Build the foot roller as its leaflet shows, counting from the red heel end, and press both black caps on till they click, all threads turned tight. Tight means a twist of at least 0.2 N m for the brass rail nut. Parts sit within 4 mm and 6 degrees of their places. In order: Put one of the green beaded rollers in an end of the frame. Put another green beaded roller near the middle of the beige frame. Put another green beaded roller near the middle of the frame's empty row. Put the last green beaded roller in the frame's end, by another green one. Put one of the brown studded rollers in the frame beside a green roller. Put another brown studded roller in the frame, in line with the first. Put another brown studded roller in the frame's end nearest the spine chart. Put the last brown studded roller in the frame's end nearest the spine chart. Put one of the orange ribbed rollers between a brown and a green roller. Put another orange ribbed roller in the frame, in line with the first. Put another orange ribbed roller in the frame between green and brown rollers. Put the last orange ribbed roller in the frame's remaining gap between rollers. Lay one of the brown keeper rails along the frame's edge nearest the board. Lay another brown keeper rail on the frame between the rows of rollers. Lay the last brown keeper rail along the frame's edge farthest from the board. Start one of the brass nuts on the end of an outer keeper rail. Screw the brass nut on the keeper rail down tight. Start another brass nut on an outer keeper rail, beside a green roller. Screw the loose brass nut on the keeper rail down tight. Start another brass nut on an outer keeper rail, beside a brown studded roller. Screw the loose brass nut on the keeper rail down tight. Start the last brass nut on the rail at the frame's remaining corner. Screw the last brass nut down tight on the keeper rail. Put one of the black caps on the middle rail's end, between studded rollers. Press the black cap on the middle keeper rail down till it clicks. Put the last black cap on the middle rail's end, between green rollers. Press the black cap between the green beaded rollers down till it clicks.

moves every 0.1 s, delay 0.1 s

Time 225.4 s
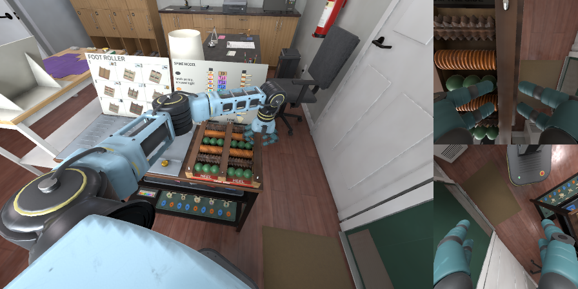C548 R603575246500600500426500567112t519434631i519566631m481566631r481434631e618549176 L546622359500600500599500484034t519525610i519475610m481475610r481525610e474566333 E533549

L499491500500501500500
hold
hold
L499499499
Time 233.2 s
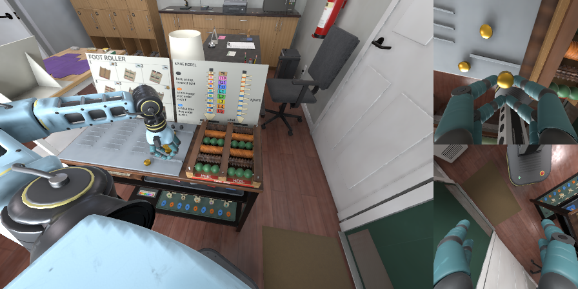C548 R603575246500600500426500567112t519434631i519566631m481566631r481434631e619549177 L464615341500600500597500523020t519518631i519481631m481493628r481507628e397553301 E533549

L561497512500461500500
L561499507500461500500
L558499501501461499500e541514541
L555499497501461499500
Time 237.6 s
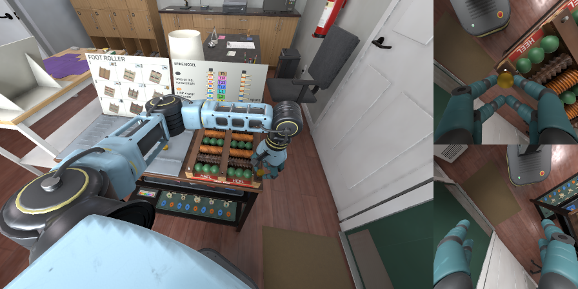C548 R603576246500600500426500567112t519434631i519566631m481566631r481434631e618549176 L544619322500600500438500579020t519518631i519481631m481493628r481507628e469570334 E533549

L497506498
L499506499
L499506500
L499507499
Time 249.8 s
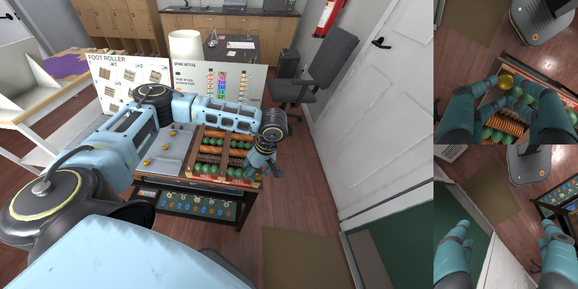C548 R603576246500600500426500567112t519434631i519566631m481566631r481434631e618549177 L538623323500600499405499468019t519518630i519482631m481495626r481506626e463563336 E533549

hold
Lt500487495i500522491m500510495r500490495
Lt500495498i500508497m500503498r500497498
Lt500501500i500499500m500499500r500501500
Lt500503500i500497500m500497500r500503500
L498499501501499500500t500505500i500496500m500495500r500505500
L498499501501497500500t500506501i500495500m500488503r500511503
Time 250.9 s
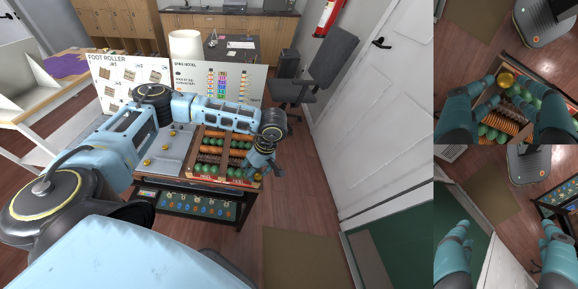C548 R603576246500600500426500567112t519434631i519566631m481566631r481434631e618549176 L537623323499600500414499449033t519525631i519475631m481480630r481521630e462563336 E533549

L492500491500432500500e496501500
L493499490500428500500e496502500
L495499488500427500500m500499500e497503500
L498500488501427500500
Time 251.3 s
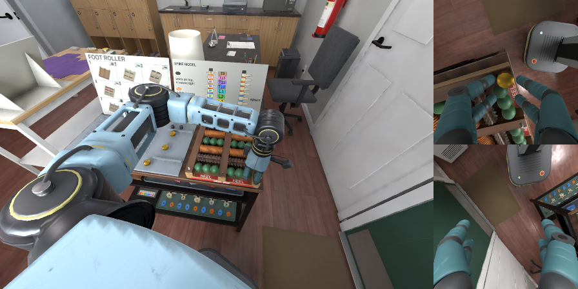C548 R603576246500600500426500567112t519434631i519566631m481566631r481434631e618549176 L535623320500600499474499403032t518524631i519476631m481476631r481524631e460563336 E533549

L501500488501427500500
L503500489500427500500
L505499490500427500500
L507499491500427500500
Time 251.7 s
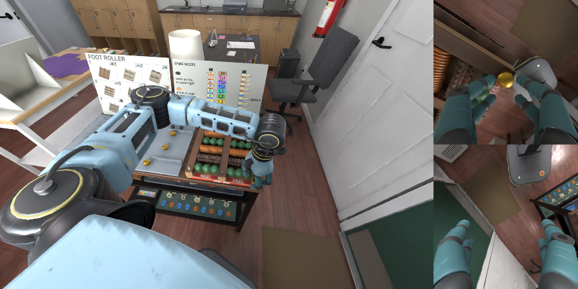C548 R603575246500600500426500567112t519434631i519566631m481566631r481434631e618549177 L536623316500600499565500424032t518524631i519476631m481476631r481524631e462565335 E533549

L509499493500427500500
L510500496501426500500
L510500498501427500500
L510500500501427500500
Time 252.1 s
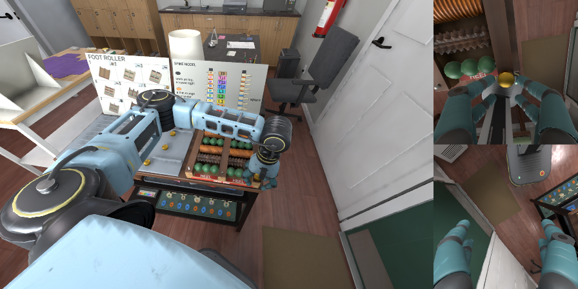C548 R603575246500600500426500567112t519434631i519566631m481566631r481434631e618549177 L539623314500600500599500489032t518524631i519476631m481476631r481524631e466567335 E533549

L510499502500427499500
L509499505500427499500
L508500508500427500500
L506500509501427500500e507503498
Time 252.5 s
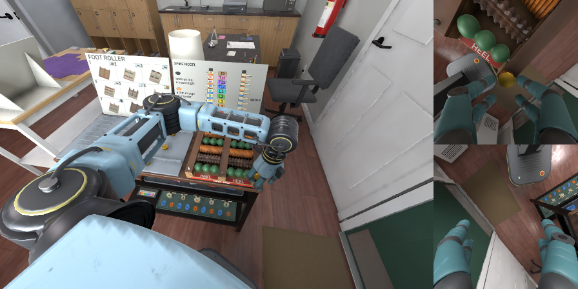C548 R603575246500600500426500567112t519434631i519566631m481566631r481434631e618549177 L543623316500600500566500575032t518524631i519476631m481476631r481524631e468569334 E533549

L503500510501427500500e503502499
L501500511501427500500
L499500511500427500500
L497499511500429500500
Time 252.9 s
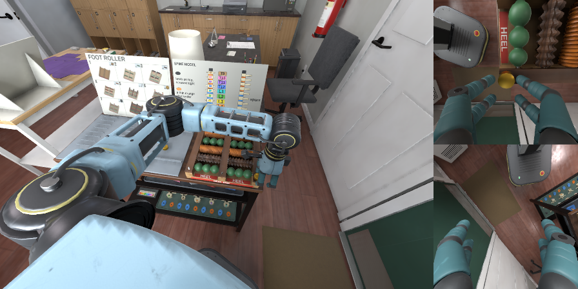C548 R603575246500600500426500567112t519434631i519566631m481566631r481434631e618549176 L544623319500600501497499600032t518524631i519476631m481476631r481524631e469570334 E533549

L495499509500438500500
L494500506501451500500
L496500503501468500500
L497500502500482500500
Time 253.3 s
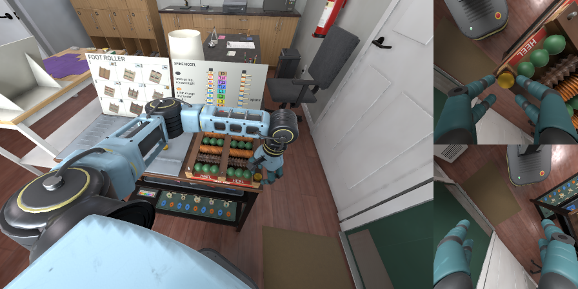C548 R603575246500600500426500567112t519434631i519566631m481566631r481434631e618549176 L543623322499600500434499575032t518524631i519476631m481476631r481524631e468572333 E533549

L498499501500491499500
hold
hold
L499500499500500500500
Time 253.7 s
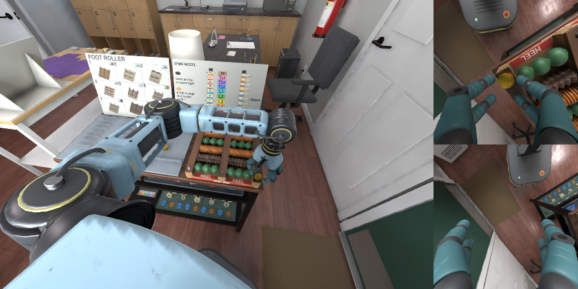C548 R603575246500600500426500567112t519434631i519566631m481566631r481434631e618549176 L543623322500600500426500567032t518524631i519476631m481476631r481524631e467572333 E533549

hold
hold
L499499500
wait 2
L499499500
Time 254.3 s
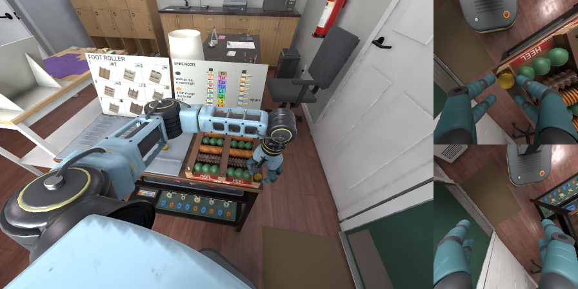C548 R603575246500600500426500567112t519434631i519566631m481566631r481434631e618549176 L543623322500600500426500567032t518524631i519476631m481476631r481524631e467572333 E533549

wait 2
Lt500494500i500505500m500505500r500496500
hold
Lt500494500i500505500r500496500
L499499500500501500500t500499499i500505500m500505500r500496500
Li500501500r500496500
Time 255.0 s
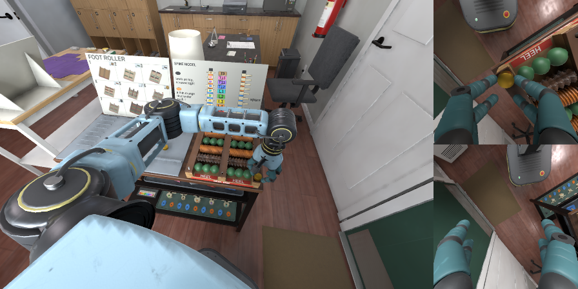C548 R603575246500600500426500567112t519434631i519566631m481566631r481434631e618549176 L543623322500600500426500567024t518519632i519480631m481480631r481520631e467572333 E533549

L500499499500503500500t500493498i500508497m500507498r500494498
L500500498500513500500t500482493i500524489m500521490r500479490
L502500496500527500500t500473487i500537479m500533480r500467481
L503499493500545500500t500473486i500538477m500529481r500471481
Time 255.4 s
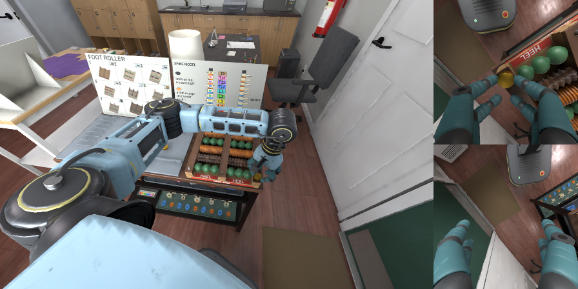C548 R603575246500600500426500567112t519434631i519566631m481566631r481434631e618549176 L543623322499600500436499577019t518517630i519482631m481495626r481506626e468572333 E533549

L503498490500560500500t500475488i500535480m500520488r500480488
L502498488500569500500t500477490i500533482m500517490r500483490
L500498487500572500500t500479491i500531484m500515491r500485492
L497498487500573500500i500529485m500514492r500486492
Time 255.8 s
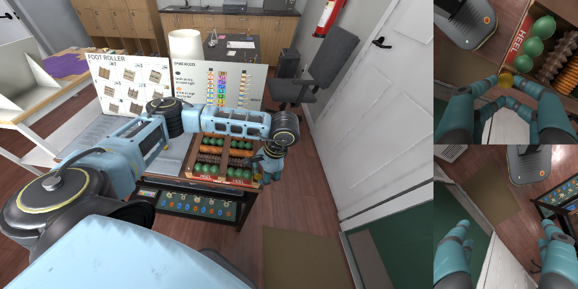C548 R603575246500600500426500567112t519434631i519566631m481566631r481434631e618549176 L544623318500600501505499600019t518517630i519482631m481495626r481506626e469570333 E533549

L495498488500574500500t500480492i500528486m500513493r500487493
L492498489499574500500t500481492i500527487m500512494r500488494
L490498491500574500500t500482493i500526488
L489498493500574500500i500525488m500511494r500489495
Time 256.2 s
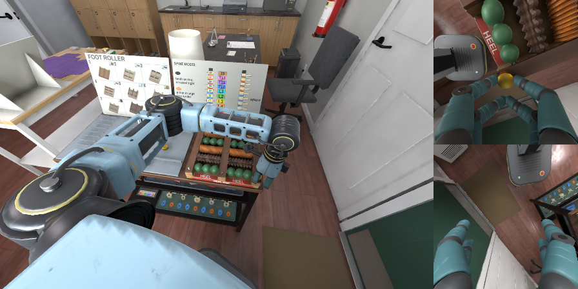C548 R603575246500600500426500567112t519434631i519566631m481566631r481434631e618549176 L542623315501600500579499561019t518517631i519482631m481495626r481506626e468568334 E533549

L488498495500574500500i500525489m500510495r500490495
L487498498500573500500t500483493i500524489m500509495
L487498500500573500500t500484494i500523490r500491496
L487498503500574500500m500508496r500492496
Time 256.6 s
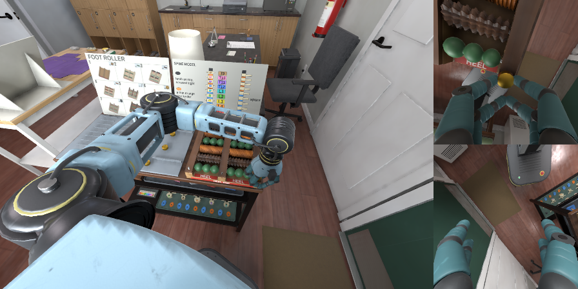C548 R603575246500600500426500567112t519434631i519566631m481566631r481434631e618549176 L539623314501600500598499480019t518517631i519482631m481495626r481506626e464567335 E533549

L488498505500574500500e491491502
L490498507500574500500i500522490m500507496
L492498509500574500500
L494498510500574500500t500485495i500522491m500507497r500493497
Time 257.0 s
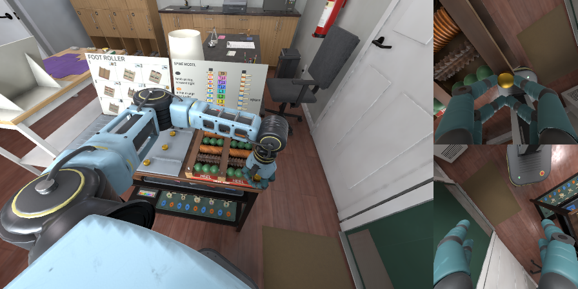C548 R603575246500600500426500567112t519434631i519566631m481566631r481434631e618549176 L536623316500600499548499412019t519517631i519482631m481494626r481506626e461564335 E533549

L496498511500574500500
L499498511500574500500t500486495i500521491m500506497r500494497
L502498511500574499500
L504499510500574499500t500488496i500519492m500504498r500496498
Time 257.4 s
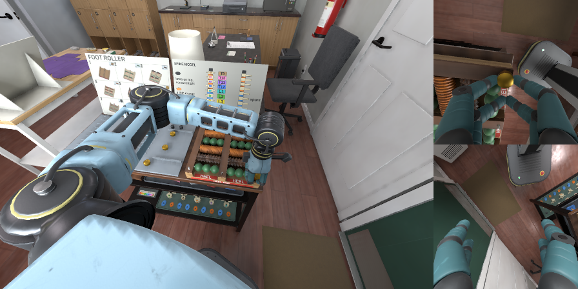C548 R603575246500600500426500567112t519434631i519566631m481566631r481434631e618549176 L535623320499600499464499407020t519517631i519481631m481494627r481506627e461563335 E533549

L506499509500572499500i500518493m500503499r500497499
L506498506500562500500t500489496i500517493m500502499r500498499
L506498504500549500500
L504498502500532500500i501516494m500502499r500499499
